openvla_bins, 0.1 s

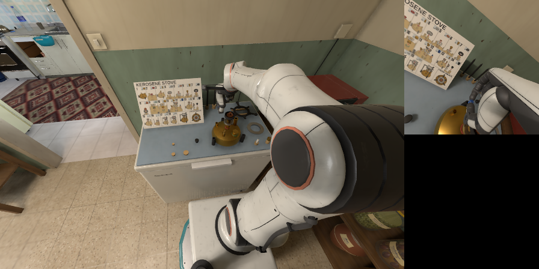R 98 -145 763, 0 64 76, -2 -76 64, 0, tips 24 49 155, 26 78 157, 9 63 92, -14 60 82, -31 59 74. Base. Head -8 50. Camera 708, 0 -64 -77

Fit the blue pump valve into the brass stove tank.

140 125 126 128 121 120 0 128 128 128 128 128 128 128 128 128 128 128 128 128 128 128 128 128 128 128 128
